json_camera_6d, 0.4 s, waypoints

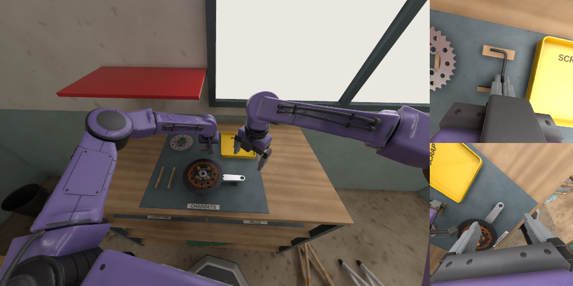R 122 54 521, 0 70 72, 71 51 -49, 94. L -29 12 790, 2 41 91, 100 4 -3, 6. Base. Head 13 46. Camera 598, 0 -70 -72
{"right": {"position": [0.122, 0.054, 0.521], "rotation": [0.705, -0.510, 0.493, 0.709, 0.506, -0.490], "gripper": 0.094}, "left": {"position": [-0.029, 0.012, 0.790], "rotation": [0.048, -0.911, 0.409, 0.999, 0.037, -0.035], "gripper": 0.006}, "base": [0.000, 0.000, 0.000], "head": [0.220, 0.800]}

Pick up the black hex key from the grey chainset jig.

{"right": {"position": [0.123, 0.054, 0.521], "rotation": [0.705, -0.506, 0.497, 0.709, 0.504, -0.493], "gripper": 0.094}, "left": {"position": [-0.029, 0.006, 0.783], "rotation": [0.050, -0.911, 0.410, 0.999, 0.038, -0.035], "gripper": 0.000}, "base": [0.000, 0.000, 0.000], "head": [0.205, 0.804]}
